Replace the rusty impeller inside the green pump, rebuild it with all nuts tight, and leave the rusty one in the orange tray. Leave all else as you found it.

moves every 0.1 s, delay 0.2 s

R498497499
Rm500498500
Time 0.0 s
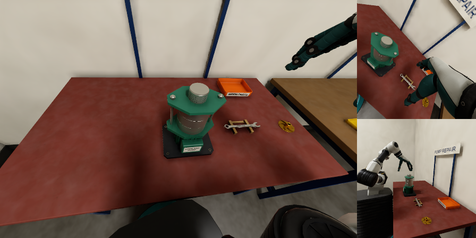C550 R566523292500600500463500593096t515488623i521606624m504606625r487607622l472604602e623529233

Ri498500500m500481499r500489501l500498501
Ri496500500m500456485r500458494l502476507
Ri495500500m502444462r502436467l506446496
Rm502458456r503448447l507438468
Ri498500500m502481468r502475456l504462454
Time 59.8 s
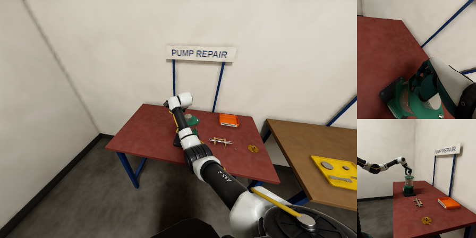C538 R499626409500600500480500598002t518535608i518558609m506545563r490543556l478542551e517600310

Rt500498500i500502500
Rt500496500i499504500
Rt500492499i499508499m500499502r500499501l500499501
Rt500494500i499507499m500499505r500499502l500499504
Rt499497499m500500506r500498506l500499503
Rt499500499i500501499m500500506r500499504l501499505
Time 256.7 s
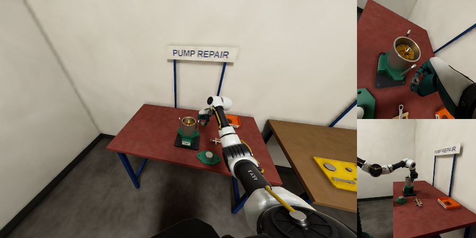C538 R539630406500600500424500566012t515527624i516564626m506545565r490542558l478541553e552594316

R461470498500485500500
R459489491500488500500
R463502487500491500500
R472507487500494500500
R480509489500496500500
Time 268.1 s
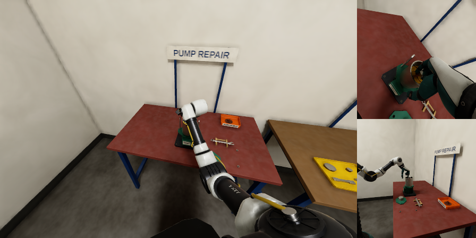C538 R516629395500600500479500598041t515507624i517581626m506544574r490540566l479539560e534615301

R514497503i497507499
R515497499i495502499
R513498493i496497500
R509498489i497494500
R503498486i499492501
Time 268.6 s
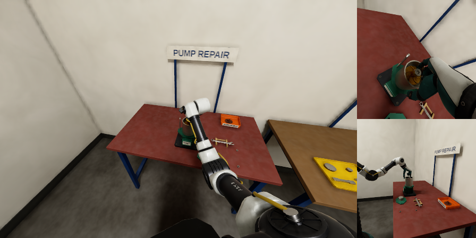C538 R520628397499600500479500598048t515506624i515595624m506544574r490540566l479539560e538614302

R498498485i500490501
R492499486i502489502
R487499489i503488502
R482499493i504489501
R479500497
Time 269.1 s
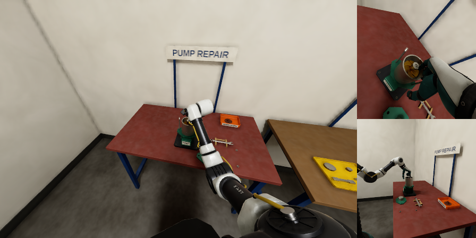C538 R521628392500600500481500598045t515506624i512589625m506544574r490540566l479539560e537617299

R482500503i503501500
R489500508i501505501
R497499510i500506500
R502499510i500507500
R507498508i499508499
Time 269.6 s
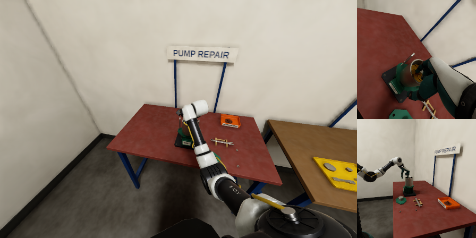C538 R516629394500600500479500598041t515507624i516580626m506544574r490540566l479539560e533616301

R511498507i498509499
R514498504i498509499
R516498500i496504499
R514498494i497499500
R510498489i496495501
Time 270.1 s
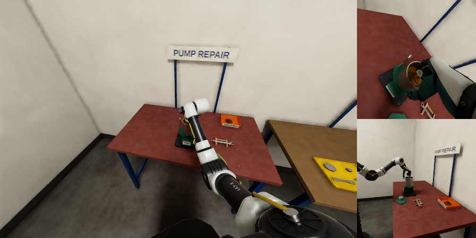C538 R519629397499600500478500598047t515507624i517593625m506544574r490540566l479539560e537614302

Ri498493501
Ri499491501
Ri501490501
Ri502490501
Ri503490501
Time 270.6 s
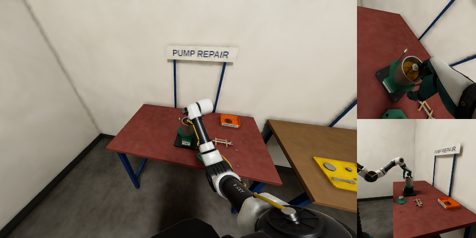C538 R522628395499600500480500598047t515506624i512593624m506544574r490540566l479539560e538615301

R497498494i504490501
R496498489i504490501
R494499486i504490501
R489499487i505489501
R484499490
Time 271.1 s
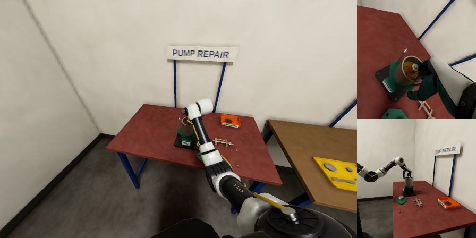C539 R522628394500600500480500598046t515506624i512591625m506544574r490540566l479539560e538616299

R480499494i506489501
R479500496
R480500496i507490501
hold
Ri508491501
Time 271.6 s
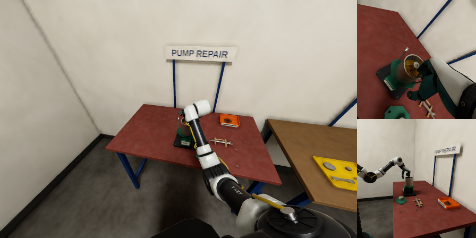C538 R519628392501600501484500599044t515506624i512587625m506544574r490540566l479539560e532617298

hold
R481500496i509491501
hold
hold
Ri510493500
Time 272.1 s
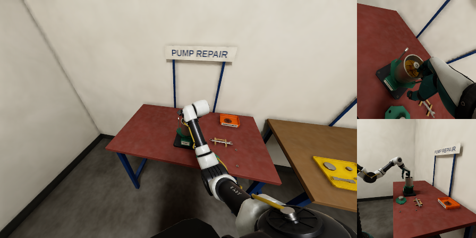C538 R519628392502600501485500599043t515506624i512586625m506544574r490540566l479539560e532617298

R483501497t500508500i506492500
R503500500t499513500i497495499
R519500501t500512500i495497500
R526499500t500509500i497497500
R521496500t500501500i499497500
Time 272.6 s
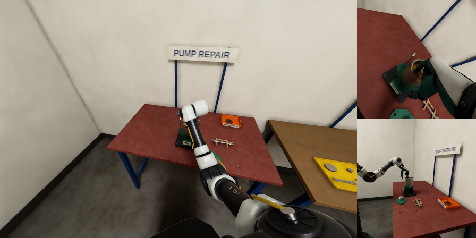C538 R519629392500600500480500598029t515515624i517574625m506544574r490540566l479539560e539617299

R508489502t500505499i500491498m500500498r500500498l500500498
R496483506500499500500t500501500i500498500m499500500r501500500l501500500
R490486509500495499500t500507499i500494499m500500498r500500499l500500499
R490493510500491499500t500501500i499501500m500500501r500500501l500500501
R493498509500488500500t500499501i499503501
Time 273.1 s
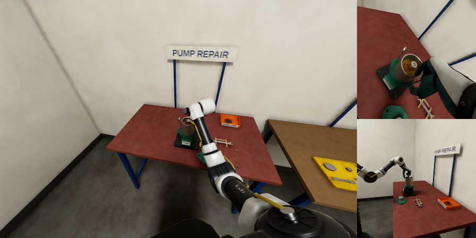C538 R523625394499600500479500598019t515522624i516568625m506543573r490540565l479539559e539614302

R496498507501488500500
R497498505501487500500
R496498504500487500500i500501500
R496498504500487500500
R495498504500488500500
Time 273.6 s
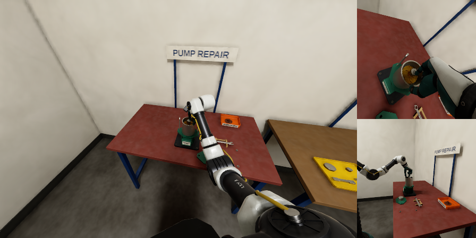C538 R521625398500600500460500591021t515521625i515571626m506543574r490540566l478539559e540610306

R496498504501488500500
R496498503500487500500
R497498503500487500500
R496498503500487500500
R496498504500487501500
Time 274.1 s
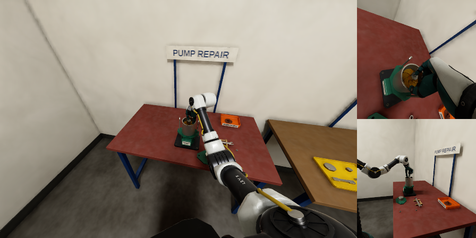C538 R519625401500600500441500581021t515521625i515572626m506543574r490540566l478539559e541606309

R495498504500487501500
R496499504500487500500
R496501504501488500500
R496503503501488500500
R497504502500489500500
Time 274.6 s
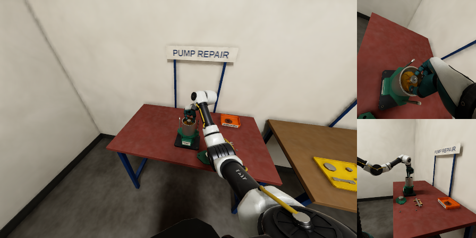C538 R517625403500600500425500566021t515521625i515572626m506543574r490540566l478539559e540599314

R498505500500492500500
R499505499500495500500
hold
R500500498
hold
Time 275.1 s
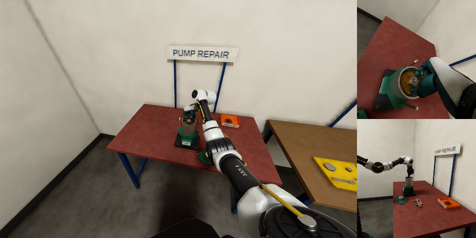C538 R516628404500600500416500555021t515521625i515572626m506543574r490540566l478539559e539596316

hold
Rt500503500i500498500
Rt500507500i500494500
hold
Rt500506500i500494500
Rt500501500i500494500
Rt500506498i500494498
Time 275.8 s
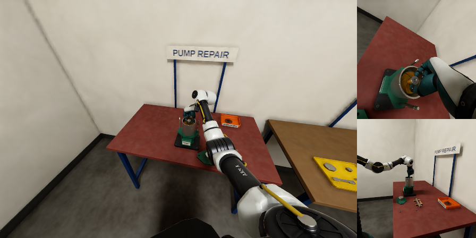C538 R516629404500600500416500555014t515526625i515567626m506543574r490540566l478539559e539596316

Rt502519494i503483494m500500497r500500498l501500498
Rt503531488i505473488r500500497
Rt504534486i506470486m500500497l501500497
Rt504534486i505470486m500500497r500500497l501500497
Rm500500497r500500497
Rm500500497l500500498
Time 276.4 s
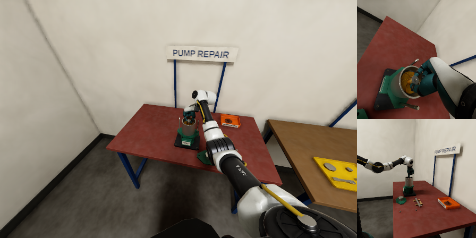C538 R516629404500600500416500555010t515528624i515563625m506544571r490540563l479539557e539596316

Rm500500497r500500497l500500498
hold
R499497499500502500500m500500497r500501497l500501498
R499497499500511500500
R499497499501521500500m500500497l500501498
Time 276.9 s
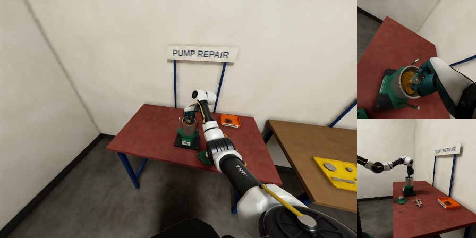C538 R516629404500600500417500555010t514529624i516563625m507544566r490540559l479539553e539596316

R499497498501528500500t505534486m500501498r499501498l500501499
R499497499501529500500
R499497500500529499500t511533486m500501499r500501499l500501499
R500497500500527499500
R500497500501522499500t515533487i504471487r500502499
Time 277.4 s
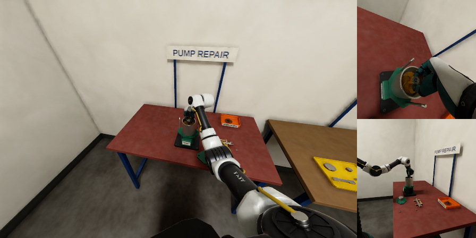C538 R516629404500600500445500584010t507529624i517563625m507545563r490541556l478541551e537605310

R500497499501515500500
R499497498500511500500
R499497498500510500500t515532487i504473488
R499497498500510499500t515531488i504474489
R499498498500499500500t516531488i503475489
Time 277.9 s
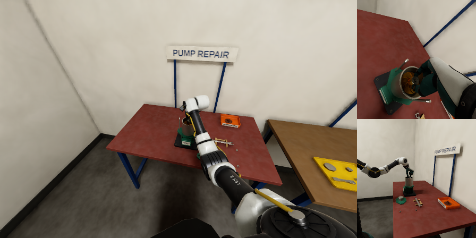C538 R516629404499600500469500595010t508529624i516562625m507545563r490543556l478541551e533608307

Ri503475489
Rt516531488i501474489
Rt513530488i498472487
Rt514530487i501473488
Rt513526490i501475489
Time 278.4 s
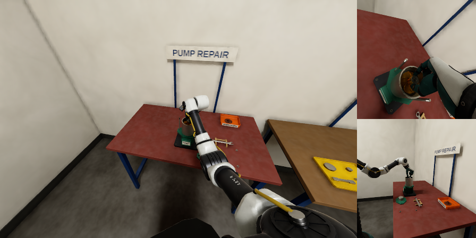C538 R516629404499600500468500595010t512529624i519563625m507545563r490543556l478541551e533608308

Rt506512497i500490497
Rt499500500i499501500
R497498498t499497500i499503500
Rt501496500i501505500
Rt503493500i499508500m500499504r500498504l500500502
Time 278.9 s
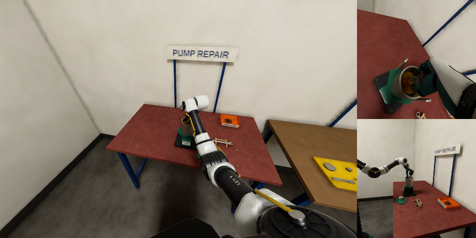C538 R516628404499600500468500595013t510527624i519565626m507545563r490543556l478541551e533608308

Rt504494500i497505500m500499506l500499503
Rt503497500i497503500m500500506r500498507l501498506
Rt502501500i498500500m500500506r500500504l500499503
R500491498i498500500m500500505r500500504
R500482498m500499504r500500502l500500502
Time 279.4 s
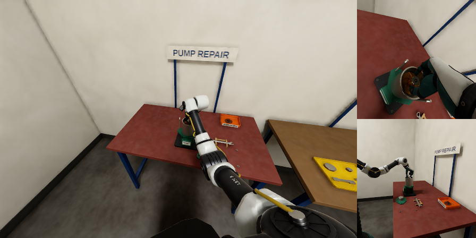C538 R516629404499600500468500595022t515521624i516571625m507544570r490541562l478540556e533608308

R499475499r500500502
R499475499r500500502
R499482499m500500501l500500502
Rr500499501
Rr500499501l501500501
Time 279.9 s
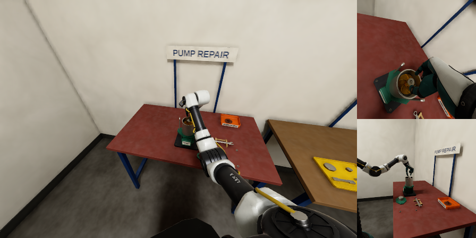C538 R516620405499600500468500595020t515522624i515571625m507543574r490541565l478540558e533604310

Rl501500501
hold
Ri500501500
R499498498t500494501i501508501m499501508
Rt500483502i502518502m498510530
Rt500472500i505528500m497537547
Rt500472498i506523499m500559541
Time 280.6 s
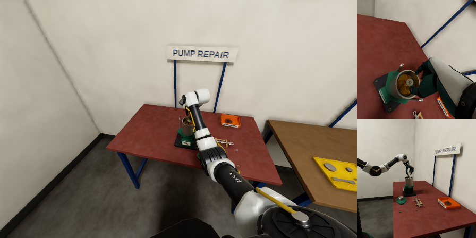C538 R516620404499600500468500595031t515516625i516580627m506544585r490540566l479539560e533604310

Ri507516497m501547521
Ri504507498m502528503
Rm501512499
hold
hold
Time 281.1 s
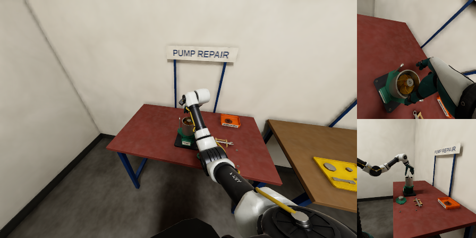C538 R516620404499600500468500595096t515488623i523605624m506603625r490540566l479540560e533604310

hold
R502492485500499500500t500514501i500491501m500490500
R505487470500497500500t500516501i500488501m500488500
R510484455500495500500t500514500i500487500m500488500
R514487449500492500500t500505500i500489500m501488500
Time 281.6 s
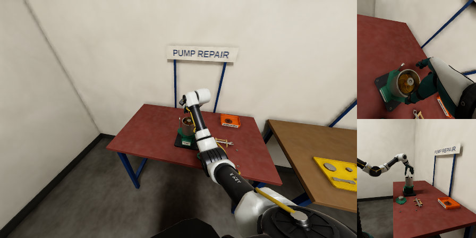C538 R517618400499600500466500594084t515499624i523597626m506598625r490540566l479540560e535607308

R520500449500491500500t500505500i500495500m501495500
R525516454500489500500i500495500m500495500
R527533465499488500500t500505500i500499500m500499500
R527542475499488500500t501513500i500494500m500494500r500500498l500500498
R527548482499488500500t500504500i500498500m500498500r500500499l500499500
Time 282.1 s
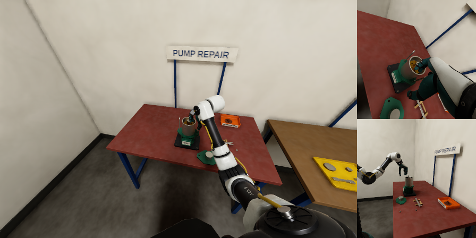C538 R527621379500600501452499588065t515508624i523587625m506588625r490540566l479540560e558618295

R527549484499488500500t500497500i501500500r500500501
R526549485500488500500i500502500r500500501l500500501
R526549485500489500500
R525546486500490500500
R524542488500492500500
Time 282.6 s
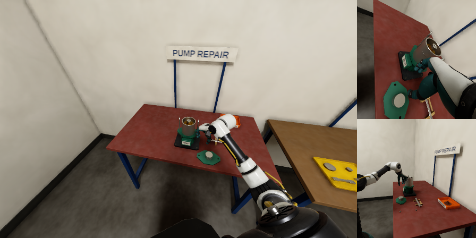C538 R540646371500600500436500577062t515508624i524585625m506586625r490540566l479539560e581617280

R520535489500494500500
R516529491500496500500
R511521493500497500500
R508515495
R504507497
